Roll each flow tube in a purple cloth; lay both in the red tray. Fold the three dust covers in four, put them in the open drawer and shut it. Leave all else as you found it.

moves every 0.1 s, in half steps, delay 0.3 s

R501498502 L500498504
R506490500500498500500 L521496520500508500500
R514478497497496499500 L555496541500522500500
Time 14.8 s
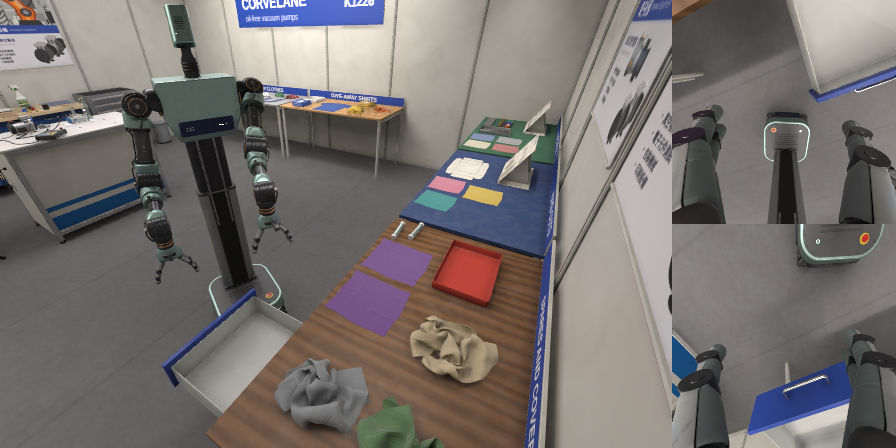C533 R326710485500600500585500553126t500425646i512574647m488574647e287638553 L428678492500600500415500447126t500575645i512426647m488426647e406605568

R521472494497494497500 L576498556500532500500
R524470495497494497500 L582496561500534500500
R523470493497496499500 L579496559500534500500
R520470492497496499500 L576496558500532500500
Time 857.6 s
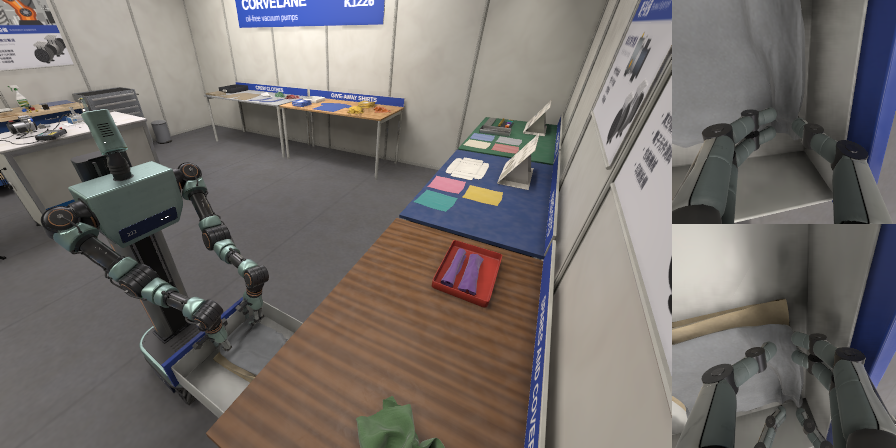C533 R383745426490597522420479556016t500483646i512516647m488516647e317683447 L403745456474596498420480557016t500517645i512484646m488484646e363685515

R498494501 L496492501
R498480501e502476495 L496480501e504476499
R498464501e503458497 L499466503e506458498
R496452501e503452497 L499452503e506452498
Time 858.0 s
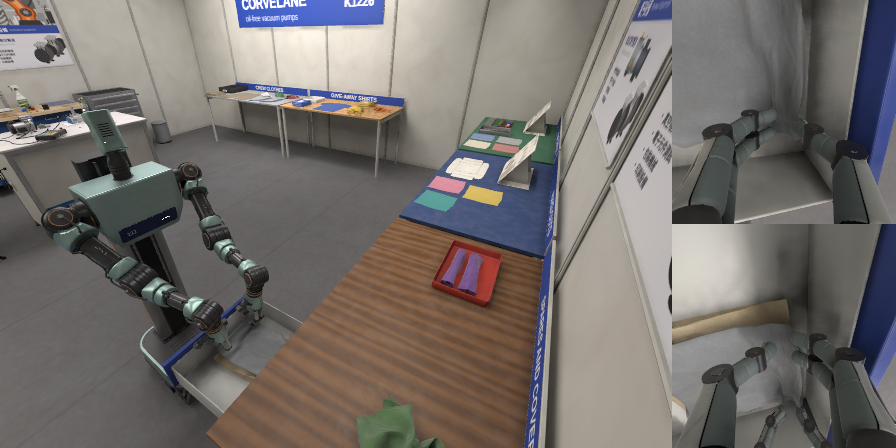C533 R384745426490597522420479556016t500483646i512516647m488516647e317683447 L403745456474596498420479557016t500517645i512484646m488484646e363685515

R494446502e501456497 L497446503e504454499
R497448503e503452497 L496448501e504452499
R499456503e503450497 L498456501e506452498
R498458501e505452496 L498458501e506452498
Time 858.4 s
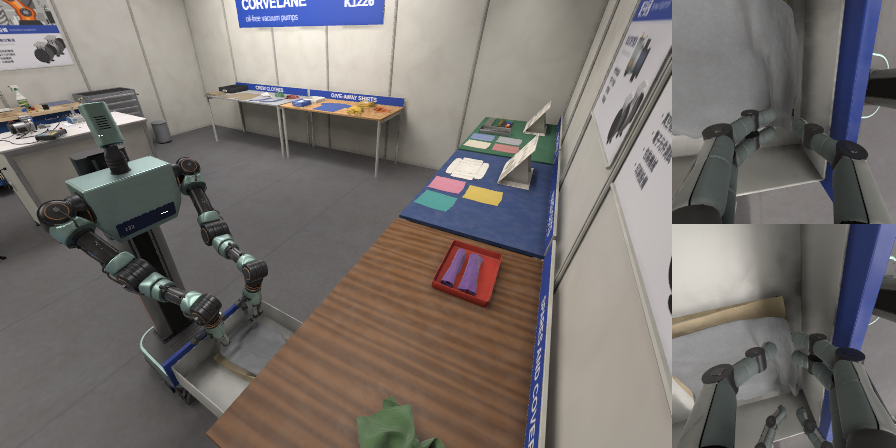C533 R383737426490597522420479556016t500483646i512516647m488516647e317677447 L403737456474596498420480557016t500517645i512484646m488484646e363679515

R498460501e502454495 L499460503e506454500
R496472501e502456495 L499472503e506456500
L497488503
hold
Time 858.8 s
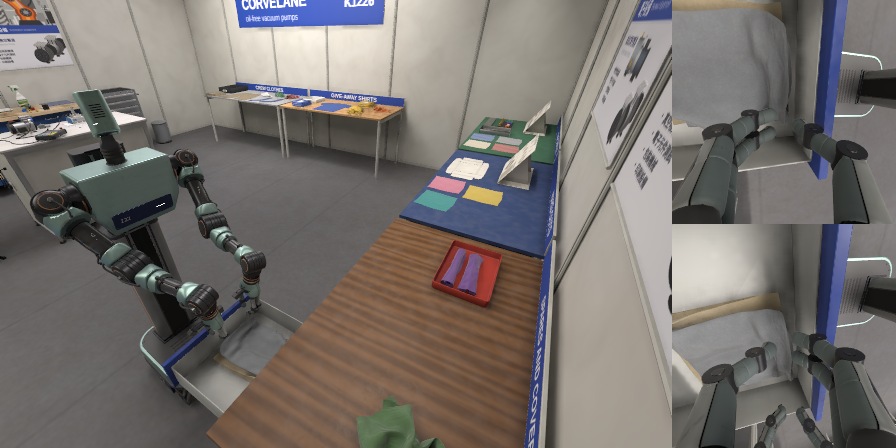C533 R384727426490597522420479556016t500483646i512516647m488516647e317667447 L403727456474596498420479557016t500517645i512484646m488484646e363669514

hold
hold
L498496501
R496490500499502498500t500494500i500505500m500506500 L501490504499498498500t500507500i500493500m500493500
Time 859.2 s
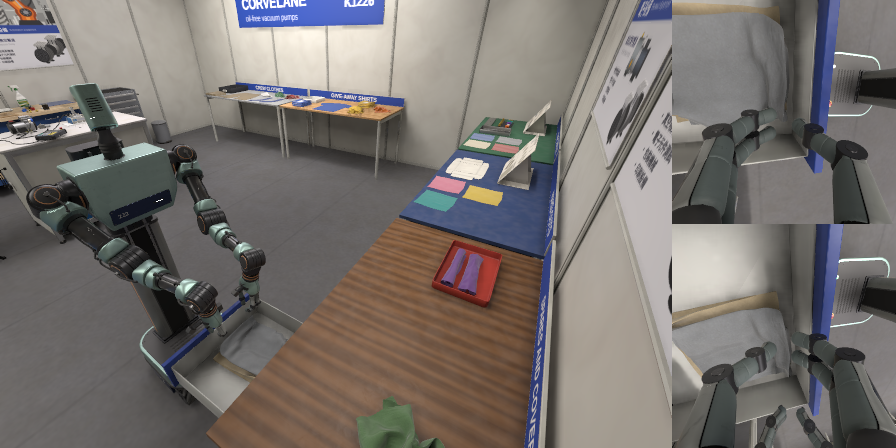C533 R383725426490597522420479556016t500483646i512516647m488516647e317662447 L403725456474596498420479557016t500517645i512484646m488484646e363664515

R491472488493510492500t500488500i500512500m500512500 L511472511497490493500t500512500i500488500m500488500
R486458480487516488500 L522458517497482486500
R481448478483520485500 L527448520497478482500
R481450478483520485500 L525450520496478484500
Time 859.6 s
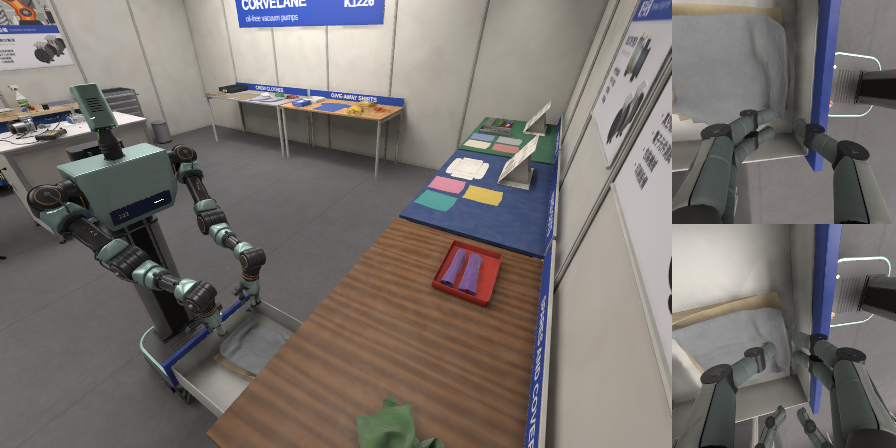C533 R383724425491597521421481558021t500480646i512519647m488518647e317663448 L404724456475597497419481556023t500521645i512481646m488481646e363665515

R483462479489524489500 L521462515498476488500
R488476481495528493500 L517474511500476494500
R489482483498530494500 L514480509500476496500
R487484484498532494500 L514480509500474496500
